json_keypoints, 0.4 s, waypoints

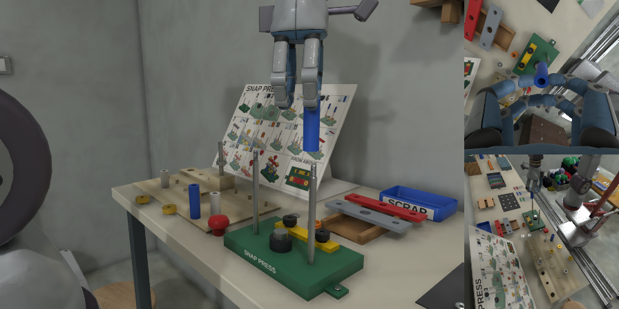R 664 -5 1061, 1 1 -100, -81 -59 -1, 15, tips 18 -15 131, 18 16 130, -18 6 131, -18 -5 131. Camera 325 -316 1104, 57 79 -22, 81 -59 -2
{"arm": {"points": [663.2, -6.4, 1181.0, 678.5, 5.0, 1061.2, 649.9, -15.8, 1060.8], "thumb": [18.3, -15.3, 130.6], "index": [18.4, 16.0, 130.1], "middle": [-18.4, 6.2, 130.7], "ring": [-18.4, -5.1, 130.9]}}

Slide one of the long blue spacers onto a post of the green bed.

{"arm": {"points": [653.0, -19.8, 1175.4, 661.3, -13.6, 1055.4, 644.6, -25.7, 1055.4], "thumb": [18.3, -9.4, 126.9], "index": [18.4, 5.0, 124.8], "middle": [-18.4, -4.5, 123.8], "ring": [-18.4, 6.3, 124.2]}}
